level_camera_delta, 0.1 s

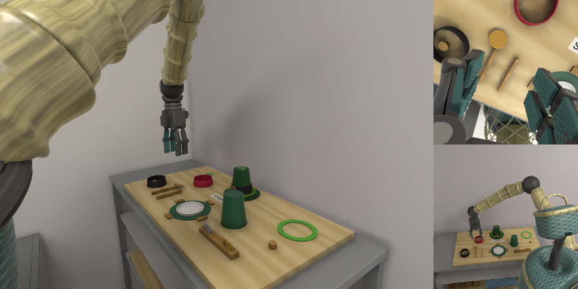R -162 228 945, 0 100 -1, 70 -1 -71, 60. Base. Camera 411, -1 22 97, 100 3 0

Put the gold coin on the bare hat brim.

R491549508501502501499 B500500500
